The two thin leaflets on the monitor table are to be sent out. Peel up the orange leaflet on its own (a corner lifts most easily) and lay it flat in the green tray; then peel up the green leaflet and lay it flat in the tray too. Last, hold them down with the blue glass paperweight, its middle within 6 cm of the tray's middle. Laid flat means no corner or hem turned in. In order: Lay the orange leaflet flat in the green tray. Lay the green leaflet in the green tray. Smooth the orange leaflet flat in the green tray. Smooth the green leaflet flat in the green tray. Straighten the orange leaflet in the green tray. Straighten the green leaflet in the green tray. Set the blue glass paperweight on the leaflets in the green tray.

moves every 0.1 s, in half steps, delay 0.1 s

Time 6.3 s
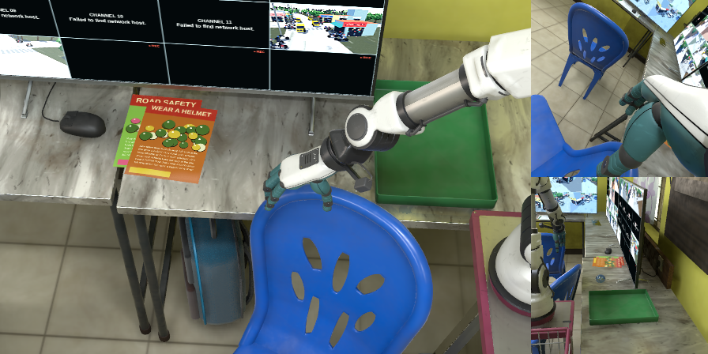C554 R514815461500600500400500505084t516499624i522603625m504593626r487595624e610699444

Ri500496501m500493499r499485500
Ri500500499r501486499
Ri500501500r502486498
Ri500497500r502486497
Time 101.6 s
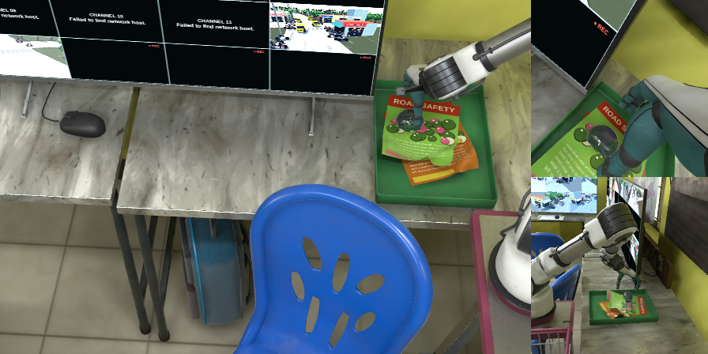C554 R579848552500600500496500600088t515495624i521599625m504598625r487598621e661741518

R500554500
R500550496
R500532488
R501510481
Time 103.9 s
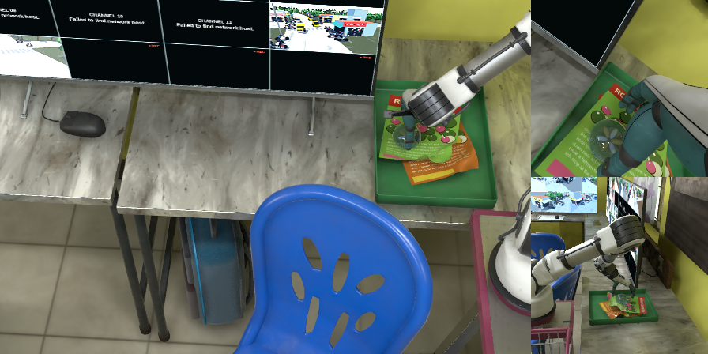C554 R578862547500600500505500600089t515495624i521599625m504599625r487599621e654751528

R497522502e495530519
R500516500500502500500
R502508499
R501500497500500500500
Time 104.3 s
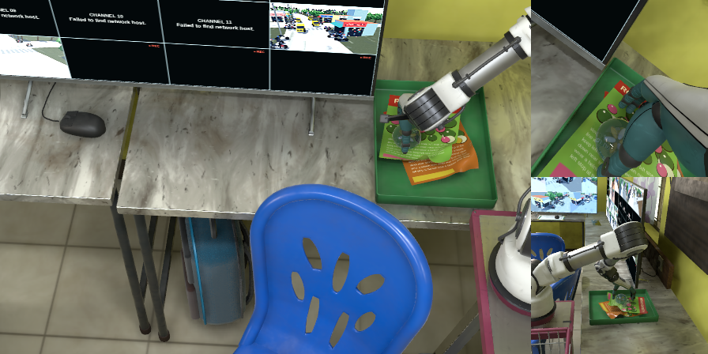C554 R577867548500600500505500600089t515495624i521599625m504599625r487599621e652757531

hold
hold
R503498498t500507500i500494500m500494500r500493500
Rt500513500i500488500m500488500r500487500
Rt500513500i500488500m500488500r500487500
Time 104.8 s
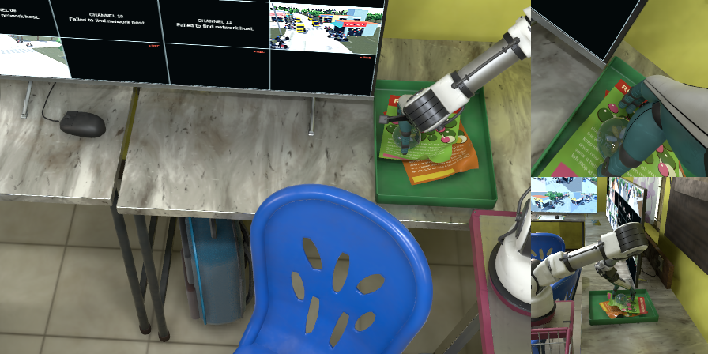C554 R577868547500600500505500600085t515497624i521597625m504597625r487597621e652757532

Rt500498500i500488500m500488500r500487500
Ri500489500m500488500r500494500
Rt500507500i500499500m499500500
Rt501519499i500499500m500501499
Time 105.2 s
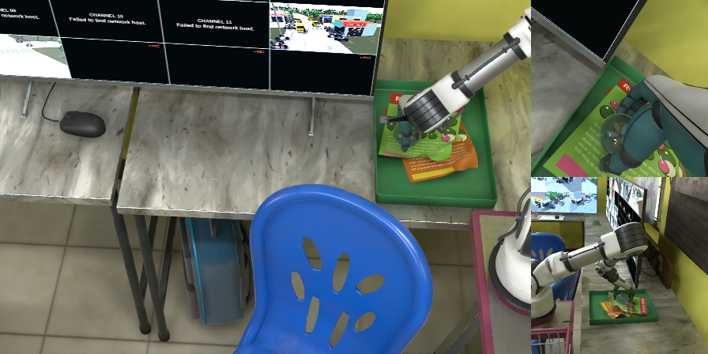C554 R577868547500600500505500600064t515502624i521580625m504581626r487580621e652757532

Rt501525498i500496499m500500499
Rt500517498i500491499m500492498
Rt500518498i499488499m500488498r500497500
Ri499488499
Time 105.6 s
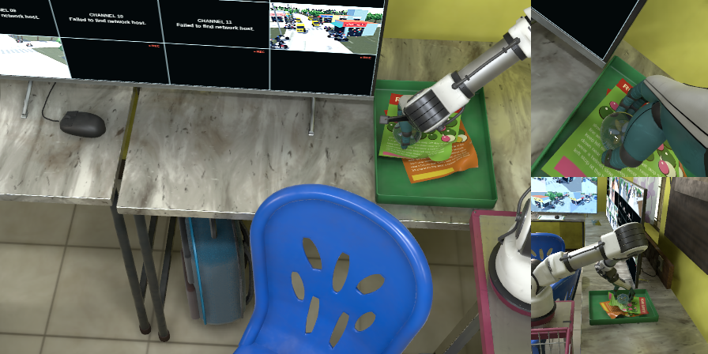C554 R577868547500600500505500600058t515511624i521582625m504585625r487581621e652757532

hold
Rt500519498i500488499
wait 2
R508496498i499489499r500498500
R513496495
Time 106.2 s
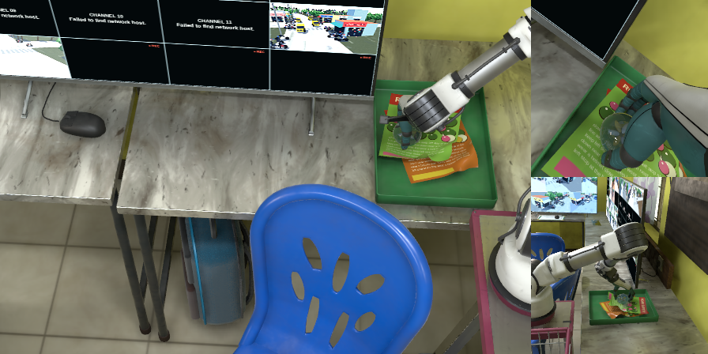C554 R577868547500600500505500600058t515510624i521581625m504584625r487578621e652757532

R511490496
R506482499
R502468499
R502458496500498500500
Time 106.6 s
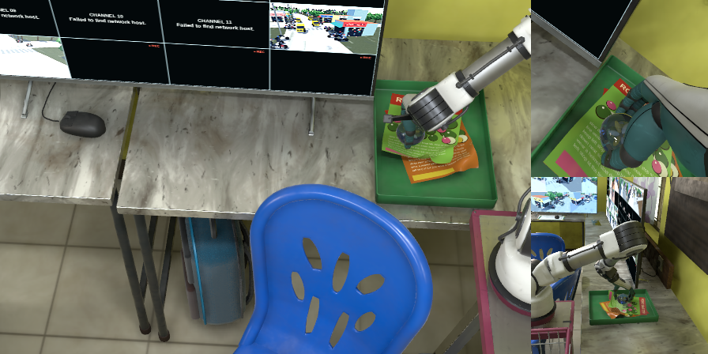C554 R579866547500600500505500600058t515509624i521581625m503583625r487578621e654755530

R507460492500484500500
R513470486500470500500
R516476484500464500500e548480467
R518478483500464500500
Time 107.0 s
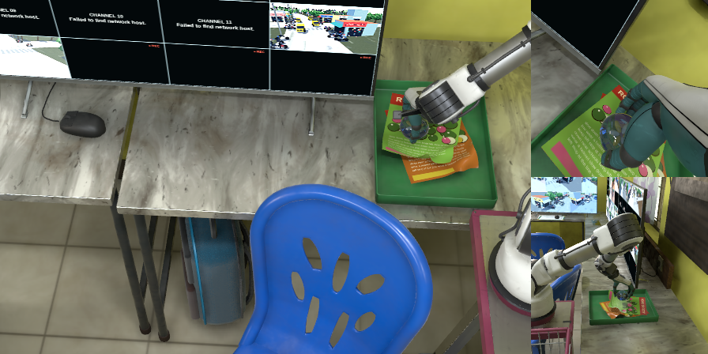C554 R580859545500600500491500600058t515509624i521581625m503583625r487578621e658748525

R518478483501464502500
R517480481501462502500
R515486482500462500500
R516492484500464500500t499520498m501490499r501498500
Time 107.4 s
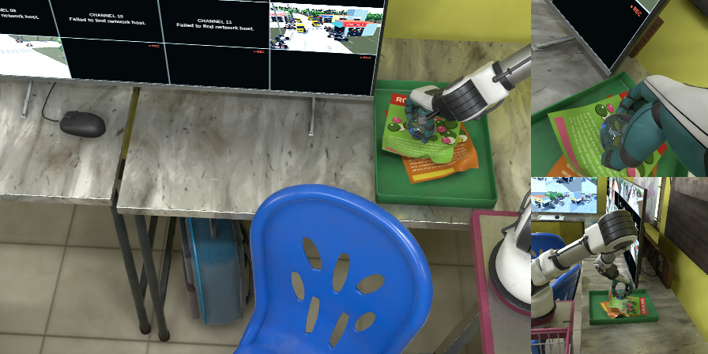C554 R583856542500600500465500594058t515509624i521581625m503583625r487578621e668744517

R518494483500464500500
R518496483498464501500e538494469
R516496484498464501500
R516496484500462500500
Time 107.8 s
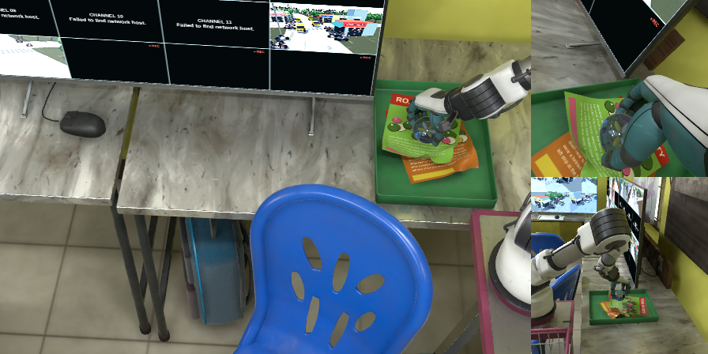C554 R586856539500600500441500581058t515509624i521580625m504583626r488577622e675741510

R518496483501462502500
R518496483501464502500
R516496484500464500500
R515494482500464500500
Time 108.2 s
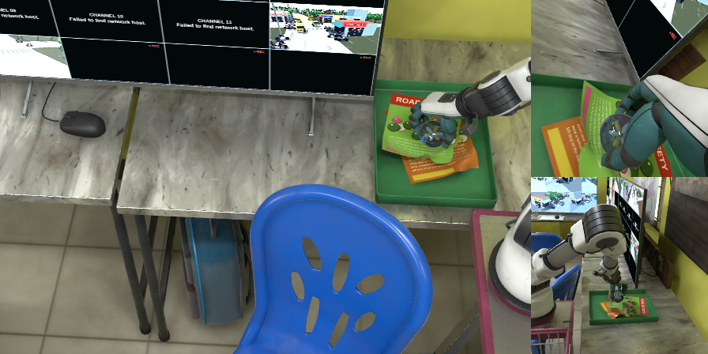C554 R589856536500600501422499562058t515509624i521580625m504583626r488577622e680738504

R517494481498464501500
R516496484500466500500
R510496490500478500500
R504496495
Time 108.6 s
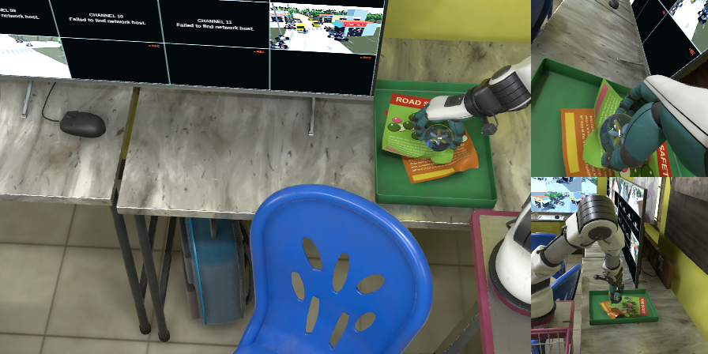C554 R592856532500600501408500540058t515509624i521580625m504583626r488577622e678733500

hold
hold
hold
R501506495
R501514490
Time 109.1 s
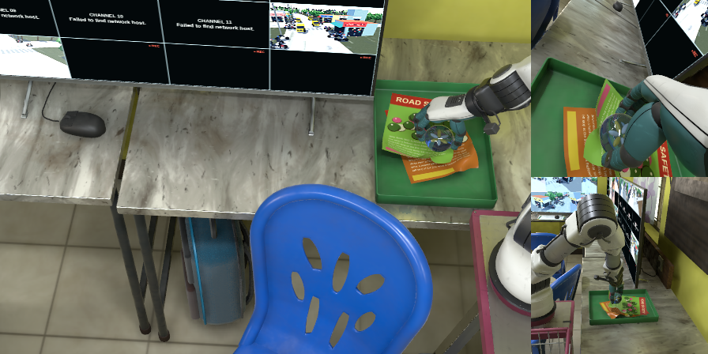C554 R592856532500600500408500539058t515509624i521580625m504583626r488577622e677732499

R502518487
R504516486
R505514488
R503514489
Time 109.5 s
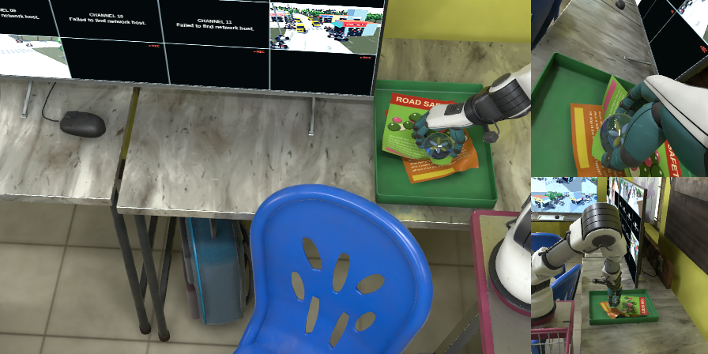C554 R592860530500600500408500539058t515509624i521580625m504583626r488577622e680737502

R503516489
R503516489
R503510494
hold
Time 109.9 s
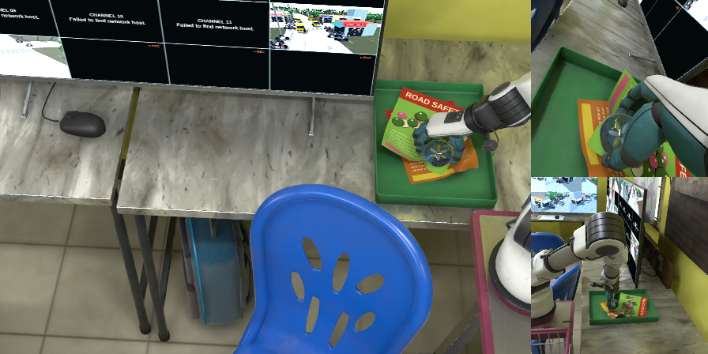C554 R593865528500600500408500539058t515509624i521580625m504583626r488577622e684743506

hold
hold
hold
hold
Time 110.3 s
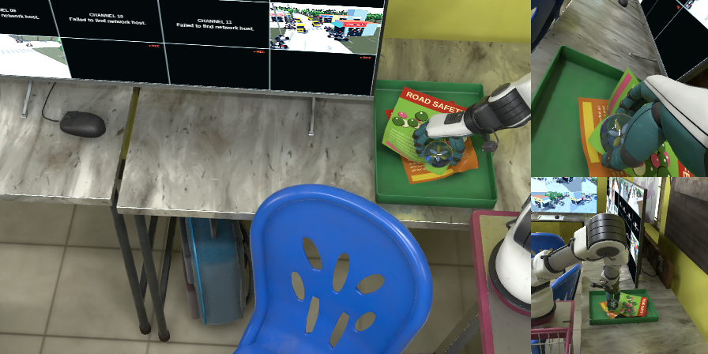C554 R593865528500600500408500539058t515509624i521580625m504583626r488577622e684744506

hold
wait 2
R505492501
R510488506t501520498m501490498r499498499
R512482509
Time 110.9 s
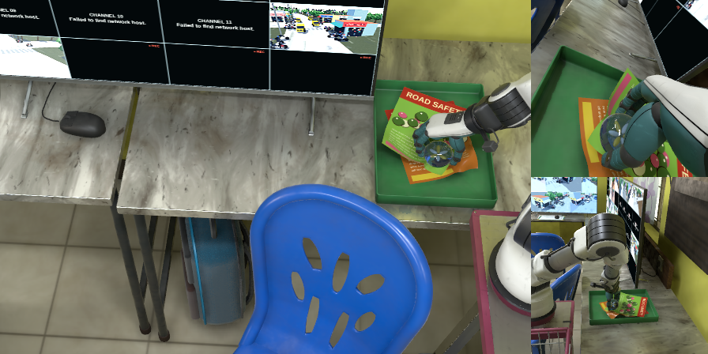C554 R593865528500600500408500539058t515509624i521580625m504583626r488577622e683743505

R511478512
R507472512
R503470512
R497468506
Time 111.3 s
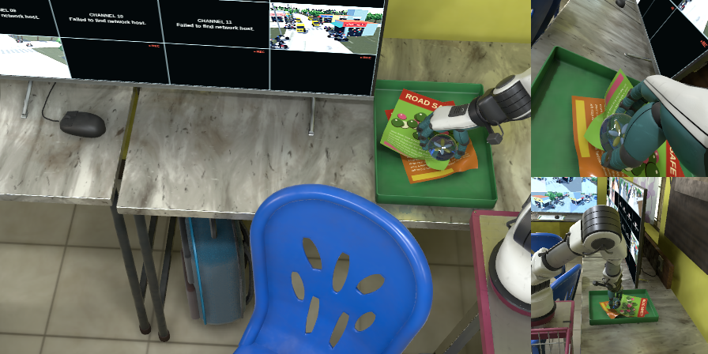C554 R595861531500600500408500539058t515509624i521580625m504583626r487577621e682738502

R491470501
R479478496
R468488493
R478496494
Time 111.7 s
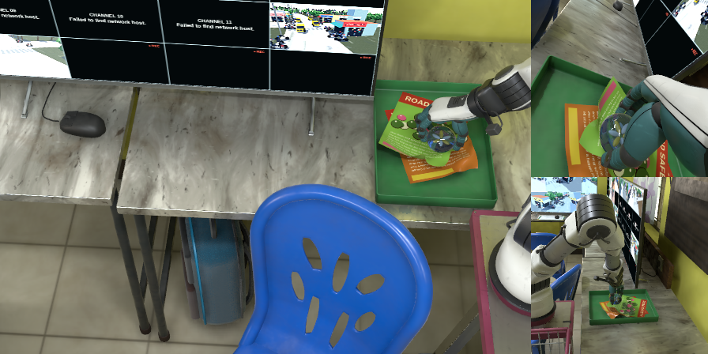C554 R593856532500600500408500539058t515509624i521580625m504583625r487577621e677732499

hold
hold
hold
R493502492
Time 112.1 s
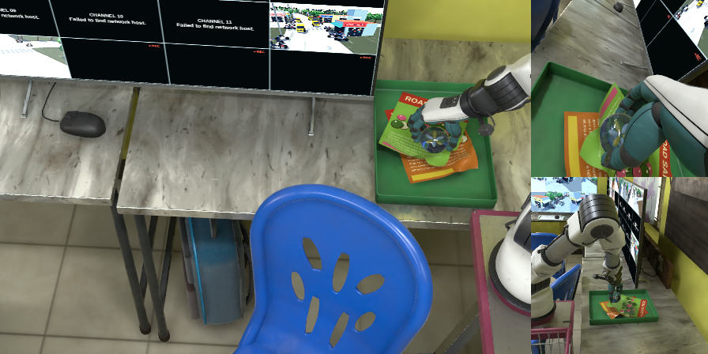C554 R590856531500600500408500539058t515509624i521580625m504583625r487577621e676732501

R487510489e505526525
R489518488
R497518488
R503520489
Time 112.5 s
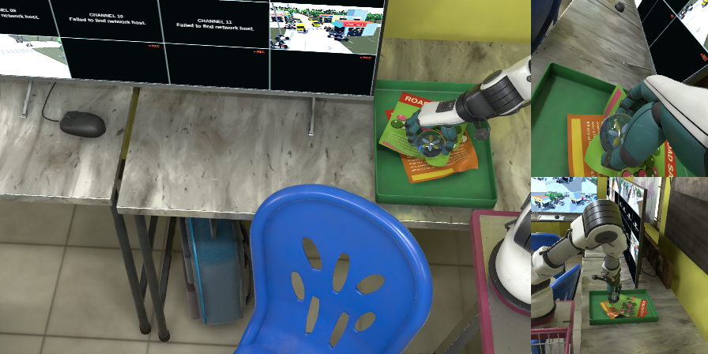C554 R587858530500600500408500539058t515509624i521580625m504583625r487577621e677737505

R503520489
R501518490
R502516492t499520498r501500500
R504514495
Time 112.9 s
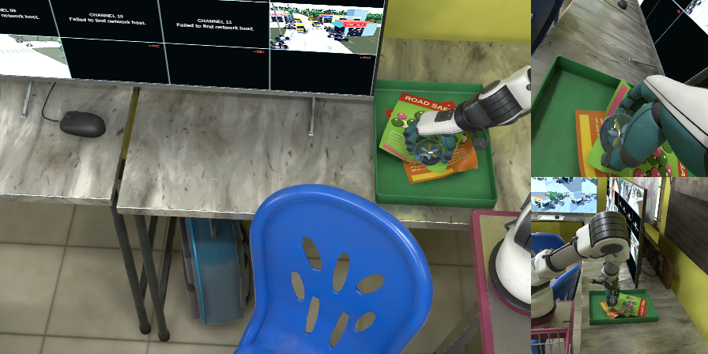C554 R588863528500600500408500539058t515509624i521580625m504583625r487577621e680743508

R503510498
R503506498t501523497i500491499m500493499r500498500
hold
hold
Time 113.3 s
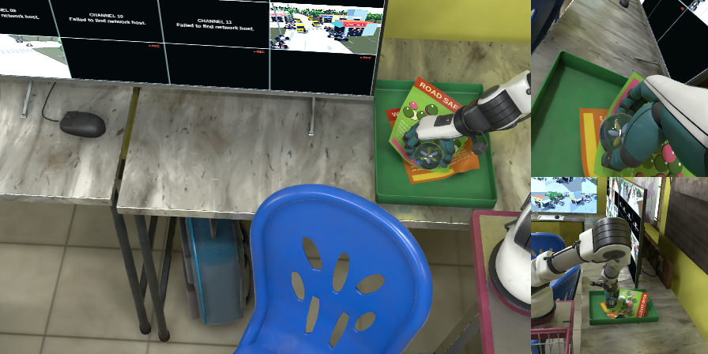C554 R588866528500600500408500539058t515509624i521580625m504583625r487577621e681747510

hold
hold
hold
hold
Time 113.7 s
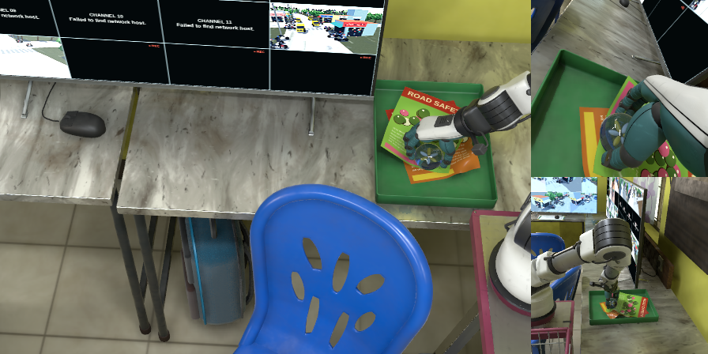C554 R588866528500600500408500539058t515509624i522581625m504584626r487577621e682747510

hold
hold
hold
hold
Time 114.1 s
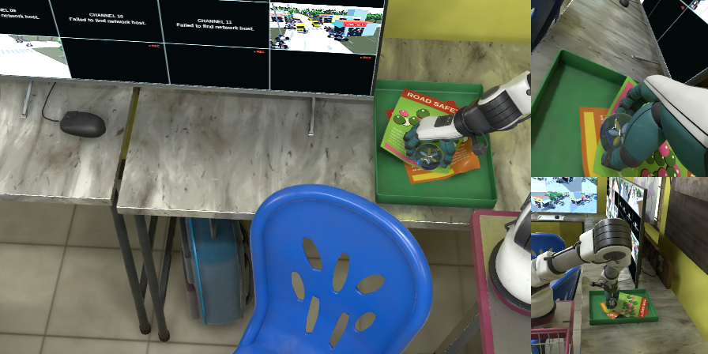C554 R588866528500600500408500539058t515509624i522581625m504584626r487577621e682747510

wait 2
R506498499500498500500
R508498498500494500500
R511498498500492500500
R512498497500492500500
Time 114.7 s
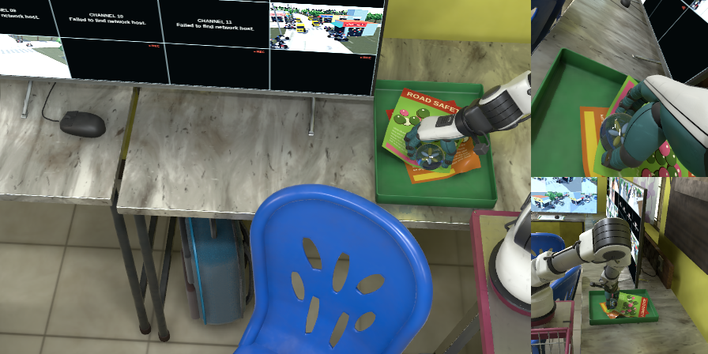C554 R589867528500600500407500538058t515509624i522581625m504584626r487577621e682746510

R514498496500492500500
R514498496500492500500
R508496498500494500500
hold
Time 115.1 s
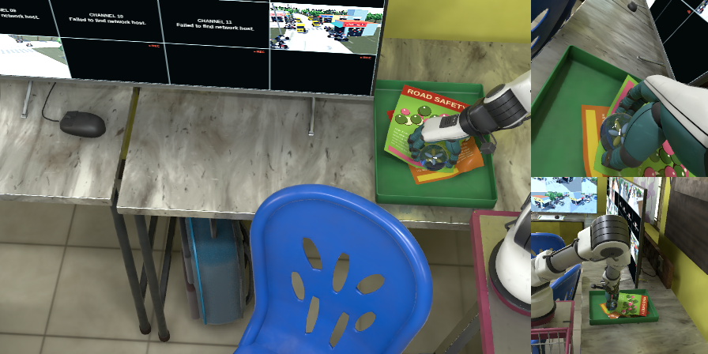C554 R591867527500600500405500532058t515509624i522581625m504584626r487577621e681745508

R502496499
hold
hold
hold
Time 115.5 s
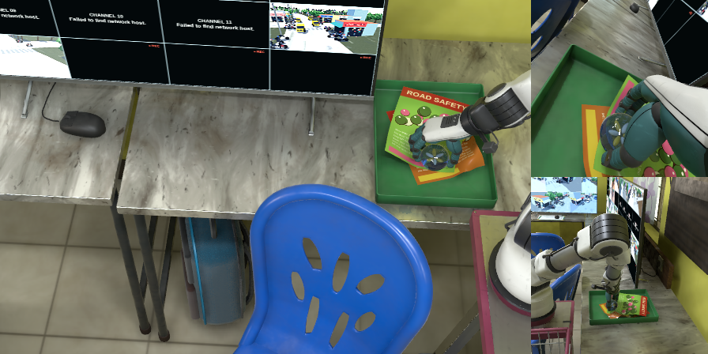C554 R591867527500600500405500531058t515509624i522581625m504584626r487577621e681744508

hold
hold
hold
hold
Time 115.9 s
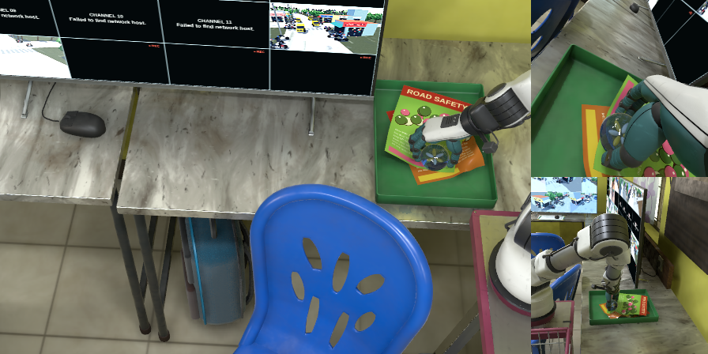C554 R591867527500600500405500531058t515509624i522581625m504584626r487577621e681744508

R504486502
R505476509
R506470515
R507472517
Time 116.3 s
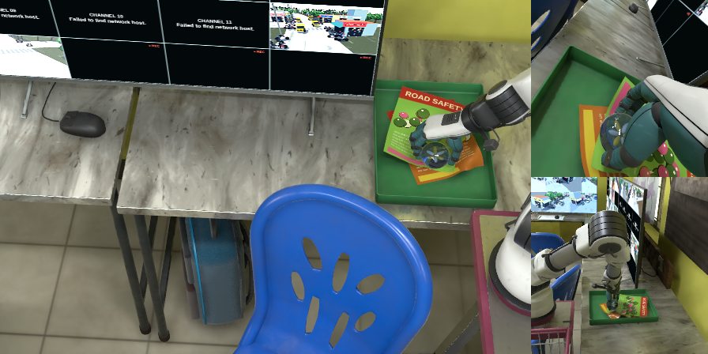C554 R592864529500600500405500531058t515509624i522581625m504584626r487577621e679740506

R509472516
R508476514
R505484509
R504492502
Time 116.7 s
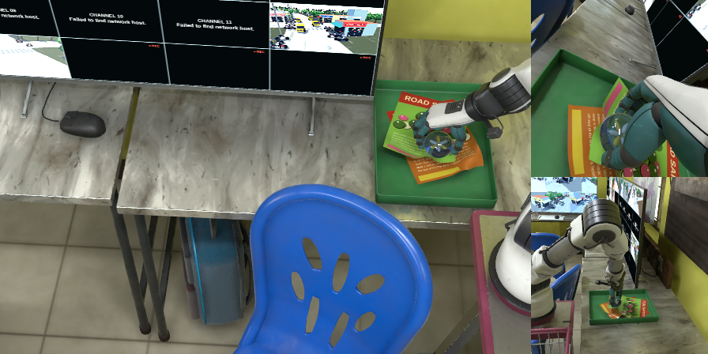C554 R593860532500600500405500531058t515510624i522581625m504584626r487577621e677735503

hold
hold
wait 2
R491502505
R482506513
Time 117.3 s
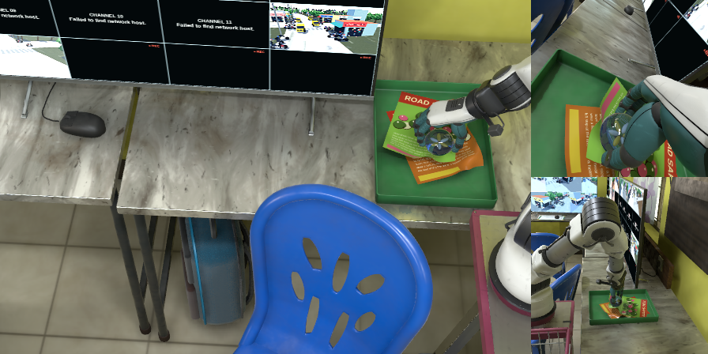C554 R593860533500600500405500531058t515509624i522581625m504584626r487577621e676734502

R478510515
R481512511
R485514502
R489514493
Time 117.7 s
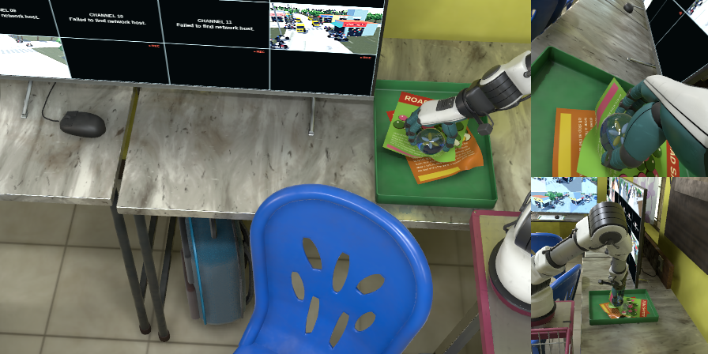C554 R589863536500600500405500531058t515510624i522581625m504584626r487577621e674738508

R493512488
R496508486
R497506483
R498504485
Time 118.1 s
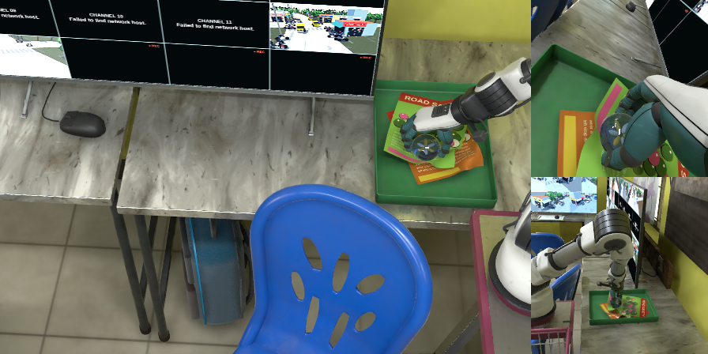C554 R587866533500600500405500531058t515510624i522581625m504584626r487577621e675742511

R499500491
hold
R501496497
hold
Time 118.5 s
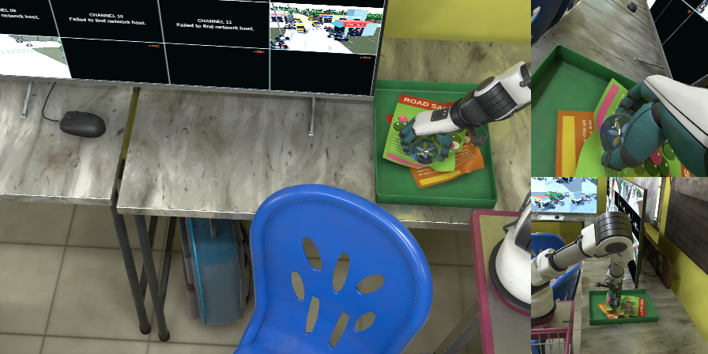C554 R587867532500600500405500531058t515510624i522581625m504584626r487577621e676744512

hold
hold
hold
R502494499
R504484500
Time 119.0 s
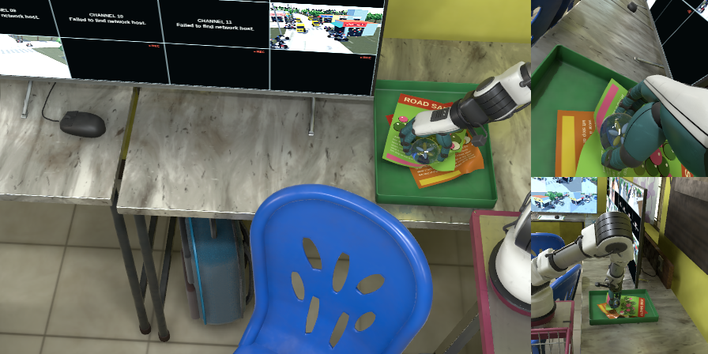C554 R587867532500600500405500531058t515510624i522581625m504584626r487577621e676744512

R507474500
R513470499
R520474498
R524484493
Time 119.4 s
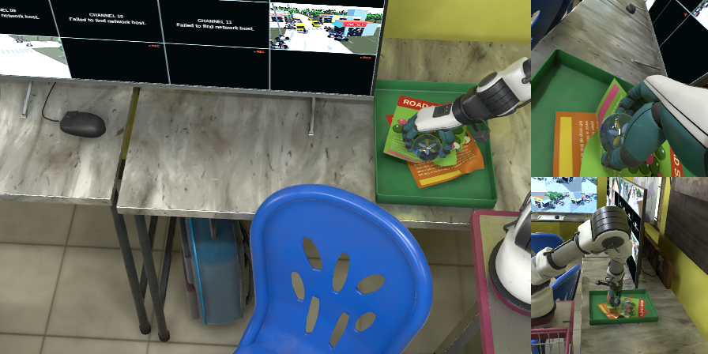C554 R588864532500600500405500531058t515510624i522581625m504584626r487577621e675740509

R524496489
R520504486
R514510488
R507512489
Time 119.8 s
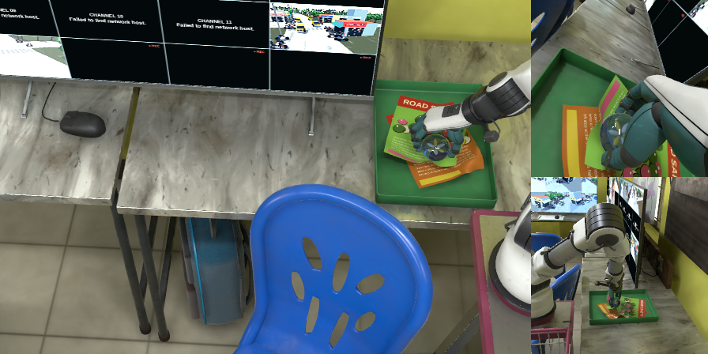C554 R592863531500600500405500531058t515510624i522581625m504584626r487577621e678738505

R506512490
R506512490
R504510491e516524507
Re512516505
